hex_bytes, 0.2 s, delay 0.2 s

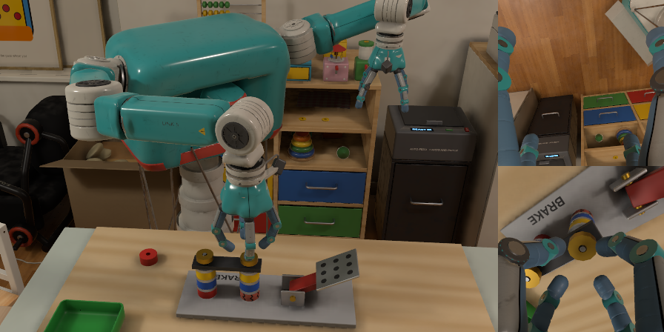R -12 549 702, -1 100 0, 13 0 -99, 39, tips 0 -26 123, 26 0 123, 0 26 123, -26 0 123. L 311 502 1196, 0 100 0, -86 0 -52, 126, tips 0 73 123, 73 0 123, 0 -73 123, -73 0 123. Camera 684, -1 50 87, 100 2 0

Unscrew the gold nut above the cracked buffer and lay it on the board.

8067F88848067FD9C6C3D80080D8178198008208008198207E7800820800800800800800800000800800800800800800800800800800800800
